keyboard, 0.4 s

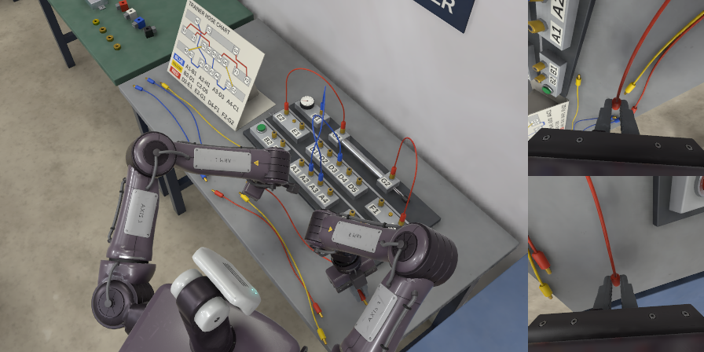R 195 1277 569, 31 92 -23, 87 -18 45, 12. L -77 1238 889, -23 86 45, -45 32 -83, 12. Base. Camera 1333, -3 80 59, 100 4 0

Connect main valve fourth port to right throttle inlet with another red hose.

R> d23 r15 w10 i12 e6 j2 x12 L> d14 r21 s21 q10 l12 x12
